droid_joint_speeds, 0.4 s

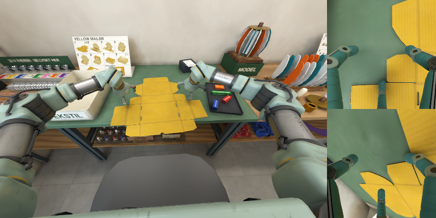R joints 82 33 -85 83 -143 82 86, 685 -197 863, 49 3 -87, -48 84 -25, 100, tips 0 -58 147, 52 27 147, -50 29 147. L joints 81 35 -84 89 -149 89 -26, 663 204 864, 49 3 -87, 49 -84 25, 101, tips 0 58 147, 50 -28 147, -53 -28 147. Torso joints 296. Base. Camera 106 -5 1329, 67 -4 -74, -6 -100 0

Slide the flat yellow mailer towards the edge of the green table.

[0.01, 0.11, -0.02, 0.28, -0.09, 0.12, 0.15, 0.28, 0.000, 0.000, 0.000, -0.004, 0.005, -0.003, 0.000, 0.000, 0.000, 0.01, 0.08, -0.02, 0.20, -0.02, 0.05, 0.05, 0.27, 0.000, 0.000, 0.000, 0.000, 0.000, 0.000, 0.005, -0.003, 0.001, 0.000, 0.000, 0.000, 0.000]
